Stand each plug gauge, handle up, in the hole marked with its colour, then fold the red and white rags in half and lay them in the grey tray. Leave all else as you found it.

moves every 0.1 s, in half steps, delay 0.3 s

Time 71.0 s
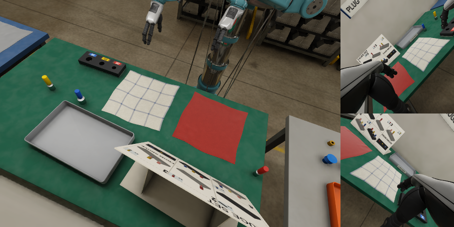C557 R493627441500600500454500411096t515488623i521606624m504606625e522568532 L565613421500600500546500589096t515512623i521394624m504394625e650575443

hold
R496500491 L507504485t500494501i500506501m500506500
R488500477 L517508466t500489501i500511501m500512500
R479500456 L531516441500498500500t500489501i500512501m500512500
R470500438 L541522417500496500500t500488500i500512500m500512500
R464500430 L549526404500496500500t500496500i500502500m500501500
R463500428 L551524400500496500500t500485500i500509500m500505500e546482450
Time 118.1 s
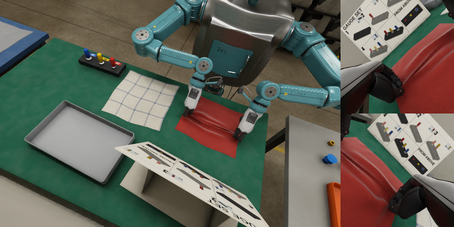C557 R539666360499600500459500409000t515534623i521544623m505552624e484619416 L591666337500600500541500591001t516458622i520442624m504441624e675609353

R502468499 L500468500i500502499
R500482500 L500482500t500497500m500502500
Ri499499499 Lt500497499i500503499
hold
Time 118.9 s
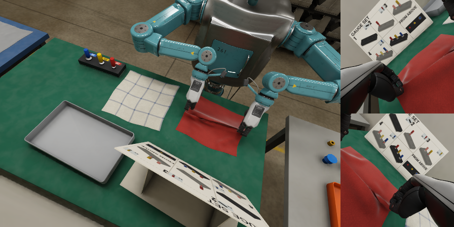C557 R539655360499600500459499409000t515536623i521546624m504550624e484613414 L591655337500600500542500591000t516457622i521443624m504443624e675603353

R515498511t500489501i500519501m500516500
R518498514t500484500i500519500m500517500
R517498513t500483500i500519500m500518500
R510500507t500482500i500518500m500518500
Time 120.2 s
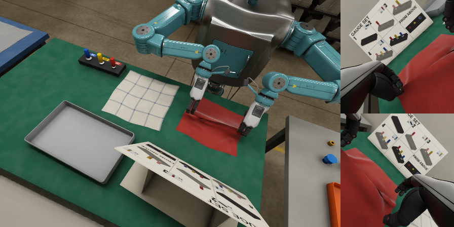C557 R543654363499600500459500409064t515508624i521586626m504586625e485613413 L591655337500600500541500591000t516457623i521443624m504445624e675603353

R500550500
R500540500
R500526500
R500512500
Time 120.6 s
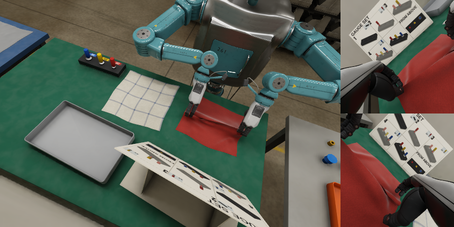C557 R543662363499600500459500409064t515508624i521586626m504586625e486617413 L591655337500600500541500591000t516457623i521443624m504445624e675603353

hold
hold
R503502500t500507500i500496499m500495500
R504502499
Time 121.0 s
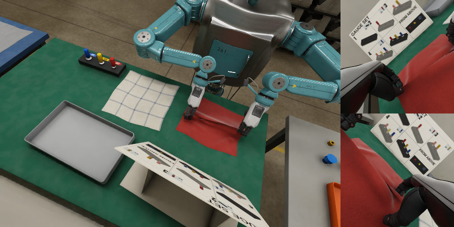C557 R543667363499600500459499409064t515508624i521586626m504586625e486620414 L591655337500600500541500591000t516457623i521443624m504445624e675603353

Ri500495500
Ri500495500m500495500
Rt501505500i500495500m500495500
Ri500495500
Rt501505500i500495500m500495500
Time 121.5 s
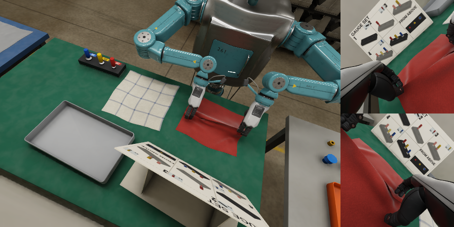C557 R543667363499600500459500409056t514511624i521581625m504582625e486620414 L591655337500600500541500591000t516457623i521443624m504445624e675603353

Rt501505500i500496500m500495500
Rt501505500i500496500m500495500
Rt501505500i500496500m500495500
Rt501506500i500496500m500495500
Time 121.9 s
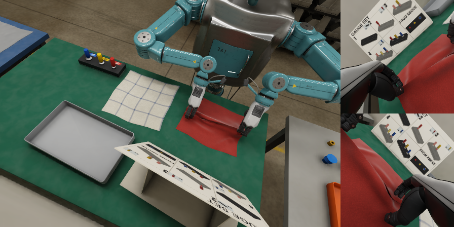C557 R543667363499600500459500409050t514512624i521576625m504578625e486620414 L591655337500600500541500591000t516457623i521443624m504445624e675603353

Ri500496500m500495500
Rt501506500i500496500m500495500
Ri500496500m500495500
Rt501506500i500496500m500495500
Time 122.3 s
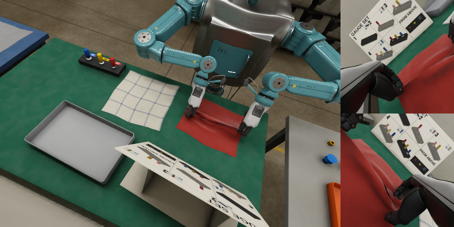C557 R544667363499600500459500409043t514514624i521571625m504572625e486620414 L591655337500600500541500591000t516457623i521443624m504445624e675603353

Rt501507500i500496500m500495500
Ri500495500m500495500
Rt500502500i500495500m500494500
Ri500495500m500494500
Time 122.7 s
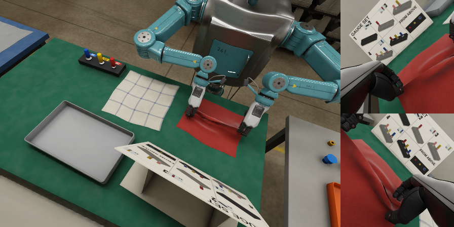C557 R544667363499600500459500409036t515515625i521566625m504567625e486620414 L591655337500600500541500591000t516457623i521443624m504445624e675603353

Ri500495500m500494500
Ri500495500m500493499
Ri500495500m500498499
Ri500494500m500500499
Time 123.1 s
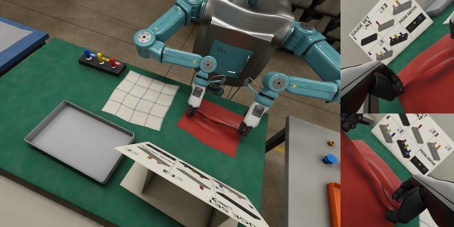C557 R543666362499600500459499409030t515516625i521560625m504562626e486620414 L591655337500600500541500591000t516457623i521443624m504445624e675603353

Ri500494500
Ri500493499
Ri500492498
Rt501508499i500495498m500499500
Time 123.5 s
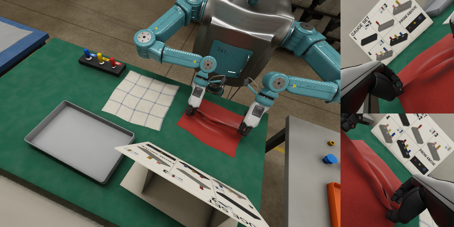C557 R543666362499600499459499409025t515517625i521556626m504559625e486620414 L591655337500600500541500591000t516457623i521443624m504445624e675603353

Rt501512498i499495498m500498499
Rt501515498i499494498m500496499
Rt501513498i499494498
Rt501510499i500494498m500497500
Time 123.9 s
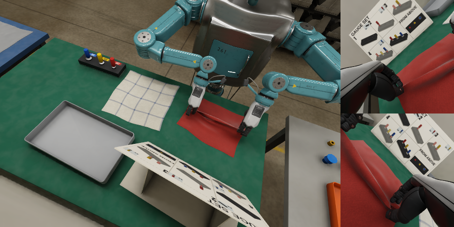C557 R543667363499600500459499409021t515519625i521550625m504559625e486620414 L591655337500600500541500591000t516457623i521443624m504445624e675603353

Rt501508499i500494498m500497500
Rt500508498m500497499
Rt500510498i499494497m500496499
hold
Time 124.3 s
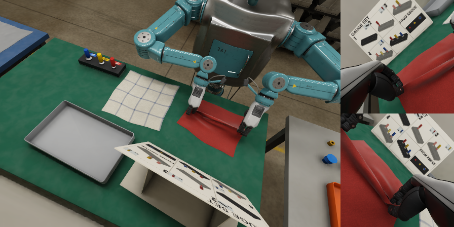C557 R544667363499600500459500409007t516529624i521546624m504555624e486620414 L591655337500600500541500591000t516457623i521443624m504445624e675603353

hold
R500492500m501497500e499488498
R498478501t501510498e498480497
R500464500t501510498
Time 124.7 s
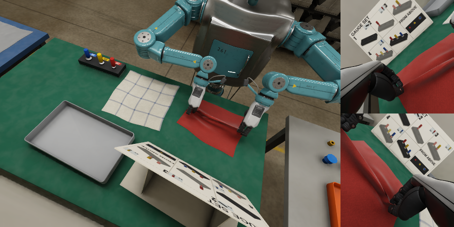C557 R544667363499600500459500409004t515530624i521544623m504552624e486620414 L591655337500600500541500591000t516457623i521443624m504445624e675603353

R499454498t501511497m500498499
R500456500
R500464500
R500480500m500499500
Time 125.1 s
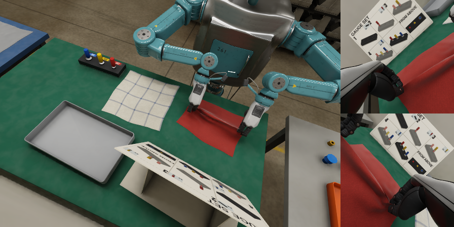C557 R543661363499600500459500409002t515530624i521544623m505550624e486617413 L591655337500600500541500591000t516457623i521443624m504445624e675603353

R500490500
R500498500
hold
R500500500
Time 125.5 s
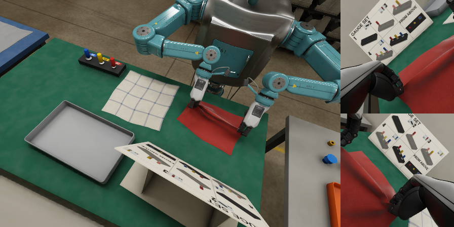C557 R543655363499600500459499409002t515530624i521544623m505549624e486614412 L591655337500600500541500591000t516457623i521443624m504445624e675603353

R499482498 L500482500
R499458498 L501456502
R498428497e495450493 L501428502
R495406493e492412496 L500406500
R487396482497498500500e493394505 L495396489497498500500i500504499
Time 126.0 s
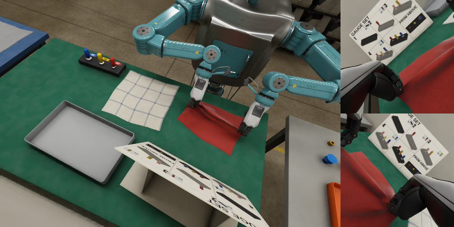C557 R543654363499600500459500409002t515530624i521544623m505549624e486613412 L591653337500600500541500591000t516457623i521443624m504445624e675602353

R480398472496498501500e497412510 L488396479496496501500t500496498
R471404457494498502500 L477404467492496503500
R463414441491496504500 L470414455491496504500
R457422433489494505500 L466422446489496505500e464460498
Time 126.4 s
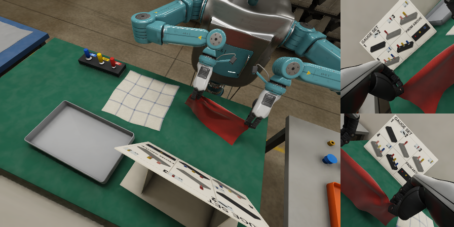C557 R543638361499600499459499409002t515530624i521544623m505549624e485597412 L591638336500600499541501591000t516457623i521443624m504445624e675593353

R454426429486494505500 L462428444487496507500m500501500e462466498
R459438439488496504500 L468440452489496505500e464474498
R468454452491496504500 L476456463491496504500t500505503i500500501m500500502
R481472470 L487472478t500503503i500501501m500502502
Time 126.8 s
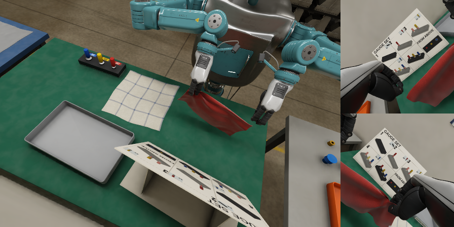C557 R535617349497600493462492408002t515530624i521544623m505549624e485587413 L585616327497600493538508592000t516455622i521445624m504445623e668585353

Li500502501m500503501
L499498498t500498500i500504500m500504500
Lt500499500i500503500m500501500
R500500500 Lt500495498i500503498m500501499
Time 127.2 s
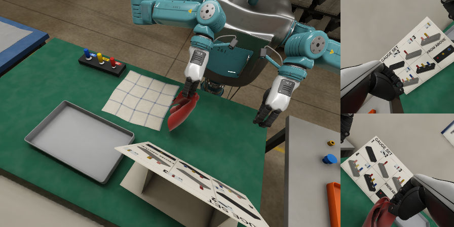C557 R528606338495599487465486407002t515530624i521544623m505549624e486584414 L580606319495599487535514592000t515458624i521444625m504446625e662580352

Lt501491497i500505498m500502499
L500500500t501489497i499506498m500503499
Lt500497499i500502499m500501500
hold
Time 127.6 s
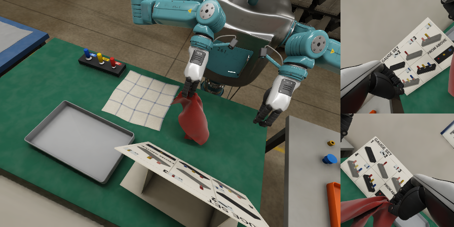C557 R527606338495599487465486407002t515530624i521544623m505549624e486584414 L579606318495599486535515592000t515458624i521447625m504449625e662580352

Lt501497499i500502499
hold
hold
hold
